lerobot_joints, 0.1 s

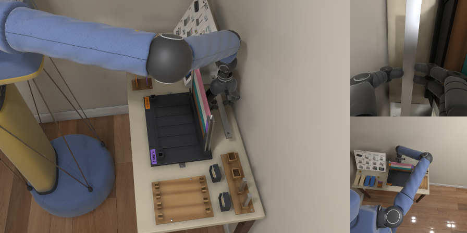R joints 93 32 -123 84 -59 5 -33, 847 -270 937, 1 -1 -100, -100 8 -1, 20, tips 0 -22 158, 15 21 160, -15 20 160. Torso joints 907. Base. Camera 455 -1075 2066, 13 57 -81, 97 -22 0
{"j1.pos": 92.8, "j2.pos": 32.4, "j3.pos": -123.2, "j4.pos": 83.7, "j5.pos": -58.6, "j6.pos": 4.5, "j7.pos": -33.0, "grip.pos": 13, "thumb_x.pos": 0.0, "thumb_y.pos": -22.5, "thumb_z.pos": 157.7, "index_x.pos": 15.2, "index_y.pos": 20.7, "index_z.pos": 159.7, "middle_x.pos": -15.2, "middle_y.pos": 20.3, "middle_z.pos": 159.8, "t1.pos": 907.4, "forward.pos": 0.0, "left.pos": 0.0, "turn_left.pos": 0.0}

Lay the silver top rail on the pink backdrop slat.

{"j1.pos": 95.2, "j2.pos": 33.3, "j3.pos": -122.2, "j4.pos": 85.6, "j5.pos": -61.2, "j6.pos": 5.6, "j7.pos": -32.5, "grip.pos": 4, "thumb_x.pos": 0.0, "thumb_y.pos": -12.9, "thumb_z.pos": 153.2, "index_x.pos": 15.2, "index_y.pos": 12.8, "index_z.pos": 156.4, "middle_x.pos": -15.2, "middle_y.pos": 10.8, "middle_z.pos": 155.7, "t1.pos": 907.1, "forward.pos": 0.0, "left.pos": 0.0, "turn_left.pos": 0.0}
